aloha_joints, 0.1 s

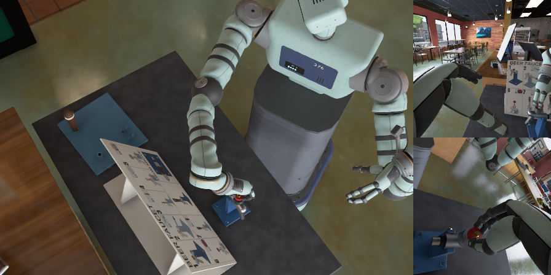R joints 97 19 -46 37 145 -120 -34, 576 15 171, -1 0 -100, -44 90 0, 17, tips 13 24 104, 20 54 105, 5 52 105. L joints 52 37 34 128 118 -137 107, 457 268 331, 29 -73 -62, -95 -16 -26, 81, tips 13 10 103, 18 -89 104, 3 -89 105. Torso joints 213. Base. Camera 1080 175 1522, -41 -22 -89, -50 86 2
[0.902, 0.648, 0.592, 2.226, 2.065, -2.385, 1.875, 1.00, 0.013, 0.010, 0.103, 0.018, -0.089, 0.104, 0.003, -0.089, 0.105, 1.701, 0.329, -0.803, 0.654, 2.526, -2.087, -0.590, 0.21, 0.013, 0.024, 0.104, 0.020, 0.054, 0.105, 0.005, 0.052, 0.105, 0.213, 0.000, 0.000, 0.000]

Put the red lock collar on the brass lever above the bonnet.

[0.901, 0.646, 0.592, 2.227, 2.064, -2.386, 1.874, 1.00, 0.013, 0.010, 0.103, 0.018, -0.089, 0.104, 0.003, -0.089, 0.105, 1.635, 0.377, -0.760, 0.811, 2.414, -1.985, -0.474, 0.02, 0.013, 0.032, 0.102, 0.020, 0.050, 0.104, 0.005, 0.047, 0.103, 0.214, 0.000, 0.000, 0.000]
